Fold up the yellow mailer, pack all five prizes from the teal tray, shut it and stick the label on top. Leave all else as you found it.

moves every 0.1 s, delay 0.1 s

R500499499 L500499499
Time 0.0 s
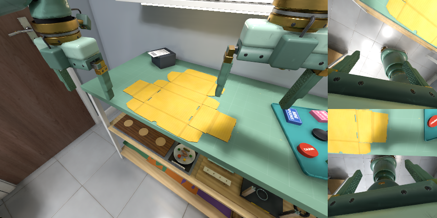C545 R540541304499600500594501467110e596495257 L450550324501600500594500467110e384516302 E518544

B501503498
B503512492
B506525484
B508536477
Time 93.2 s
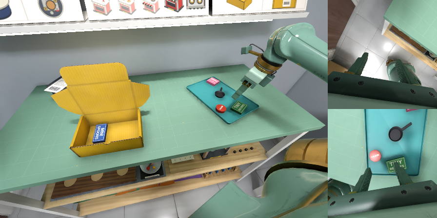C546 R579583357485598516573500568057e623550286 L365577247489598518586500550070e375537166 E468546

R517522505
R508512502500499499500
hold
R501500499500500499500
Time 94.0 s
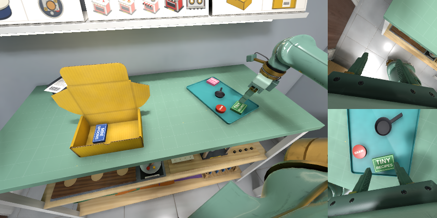C546 R586590359485598515571500570057e623552285 L365577247489598518586500550070e375537166 E468546

R502520500
R501521499e500509495
R501520499
R500517500
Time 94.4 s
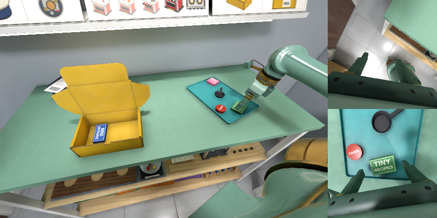C546 R586598359486598514572500569096e623554284 L365577247489598518586500550070e375537166 E468546

R500513500
R500510499
R500506499
hold
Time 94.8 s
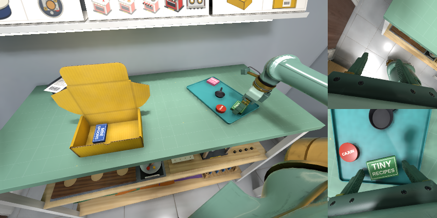C546 R586605359486598515572500570096e623555283 L365577247489598518586500550070e375537166 E468546

hold
hold
R500499500500500500460
R500499500500500500460
R501499500500500500460
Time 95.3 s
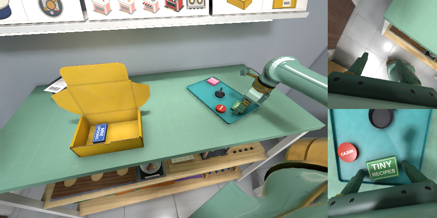C546 R586605359486598515572500569072e623555283 L365577247489598518586500550070e375537166 E468546

R501500499500500500490
R500493499500500500490
R500479500500500500490e500499501
R500465500e500496503
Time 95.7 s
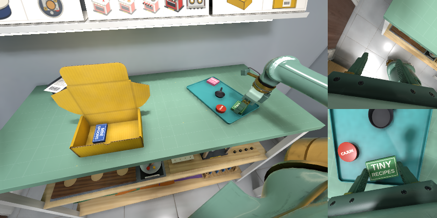C546 R586604358486598515572500569071e623555283 L365577247489598518586500550070e375537166 E468546

R500454500e500489507
R491455497500501500500e500485509
R473466491500504500500e499487510
R459480487499506500500e497486514
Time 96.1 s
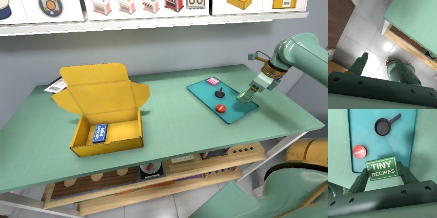C546 R585587358485598515572500569071e623551285 L365577247489598518586500550070e375537166 E468546

R452490485499506500500e496487516
R450496483499506500500e494487519
R449497482500507501500e491486522
R449496483500507501500
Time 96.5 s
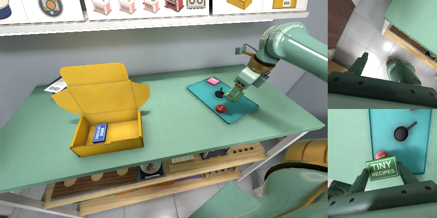C546 R566581352488598516578499562071e621545292 L365577247489598518586500550070e375537166 E468546

R449496483499507501500
R448497483499507501500
R448497482500507501500
R449497482500506501500
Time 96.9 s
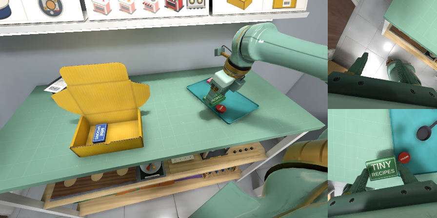C546 R543580346490598518585500553071e615537305 L365577247489598518586500550070e375537166 E468546

R449497482499506501500e462473537 Le501500500
R449497483499507500500
R449496484500507500500
R448497484500507501500
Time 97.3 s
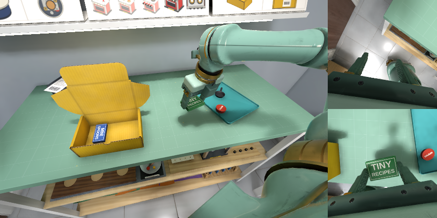C546 R519579338492598519590499543071e593523325 L365577247489598518586501550070e375537166 E468546

R448497485500507501500
R448497486500507501500
R448497487500507501500
R447498489500507501500
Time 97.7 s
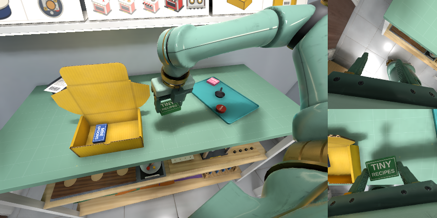C546 R497578332494598520594499533071e568514334 L365577247489598518586500551070e375537166 E468546

R446498491500507501500
R446499493500507501500
R446499496500507501500
R448504499500506501500
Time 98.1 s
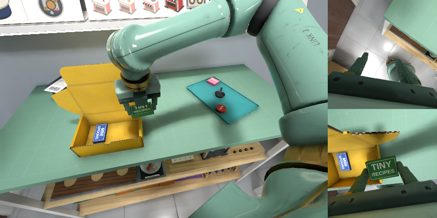C546 R477577329496598520597499524071e549510335 L365577247489598518586500551070e375537166 E468546

R452512502500506501500
R464525506501505501500
R481540509
R494546508
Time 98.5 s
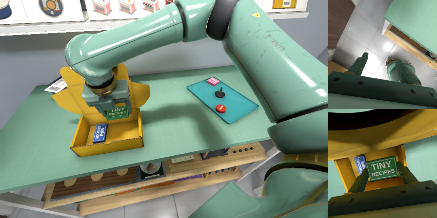C546 R457583330498598520599499515071e529513333 L365577247489598518586500550070e375537166 E468546

R499543505
R500535502
R500527500
R501517499
